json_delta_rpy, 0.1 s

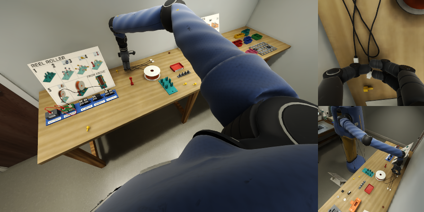R 1026 -242 883, 8 2 -100, -95 31 -7, 0, tips 0 -13 159, 15 5 158, -15 13 161. Base. Camera 122 -42 1559, 50 -29 -82, -50 -87 0

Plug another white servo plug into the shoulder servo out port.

{"arm": {"position": {"x": 0.3, "y": 0.1, "z": 10.9}, "rotation": {"roll": -0.3, "pitch": -1.5, "yaw": 1.5}}}
